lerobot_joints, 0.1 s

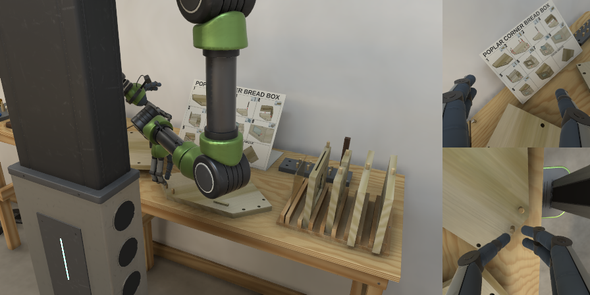R joints -64 -11 109 -35 -80 -117, 289 63 49, 0 0 -100, -100 -3 0, 18, tips 0 -18 146, 12 17 146, -12 17 146. L joints 22 -13 126 51 -102 8, 501 206 232, 86 -33 -40, -50 -67 -54, 126, tips 0 75 145, 12 -74 147, -12 -74 147. Torso joints 763. Base. Camera -595 -559 654, 82 39 -42, 44 -90 2
{"right_j1.pos": -64.0, "right_j2.pos": -10.6, "right_j3.pos": 109.5, "right_j4.pos": -35.3, "right_j5.pos": -79.6, "right_j6.pos": -117.3, "right_grip.pos": 14, "right_thumb_x.pos": 0.0, "right_thumb_y.pos": -18.4, "right_thumb_z.pos": 145.9, "right_index_x.pos": 11.5, "right_index_y.pos": 16.6, "right_index_z.pos": 146.4, "right_middle_x.pos": -11.5, "right_middle_y.pos": 16.7, "right_middle_z.pos": 146.4, "left_j1.pos": 21.8, "left_j2.pos": -12.7, "left_j3.pos": 126.0, "left_j4.pos": 50.8, "left_j5.pos": -101.8, "left_j6.pos": 8.4, "left_grip.pos": 100, "left_thumb_x.pos": 0.0, "left_thumb_y.pos": 75.2, "left_thumb_z.pos": 145.4, "left_index_x.pos": 11.5, "left_index_y.pos": -74.1, "left_index_z.pos": 146.5, "left_middle_x.pos": -11.5, "left_middle_y.pos": -74.1, "left_middle_z.pos": 146.5, "t1.pos": 762.9, "forward.pos": 0.0, "left.pos": 0.0, "turn_left.pos": 0.0}

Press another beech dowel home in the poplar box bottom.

{"right_j1.pos": -65.3, "right_j2.pos": -11.6, "right_j3.pos": 109.4, "right_j4.pos": -35.7, "right_j5.pos": -79.6, "right_j6.pos": -115.6, "right_grip.pos": 14, "right_thumb_x.pos": 0.0, "right_thumb_y.pos": -18.3, "right_thumb_z.pos": 145.9, "right_index_x.pos": 11.5, "right_index_y.pos": 16.5, "right_index_z.pos": 146.6, "right_middle_x.pos": -11.5, "right_middle_y.pos": 16.5, "right_middle_z.pos": 146.5, "left_j1.pos": 21.8, "left_j2.pos": -12.7, "left_j3.pos": 126.0, "left_j4.pos": 50.7, "left_j5.pos": -101.8, "left_j6.pos": 8.4, "left_grip.pos": 100, "left_thumb_x.pos": 0.0, "left_thumb_y.pos": 75.2, "left_thumb_z.pos": 145.4, "left_index_x.pos": 11.5, "left_index_y.pos": -74.1, "left_index_z.pos": 146.5, "left_middle_x.pos": -11.5, "left_middle_y.pos": -74.1, "left_middle_z.pos": 146.5, "t1.pos": 762.9, "forward.pos": -0.1, "left.pos": 0.1, "turn_left.pos": 0.0}
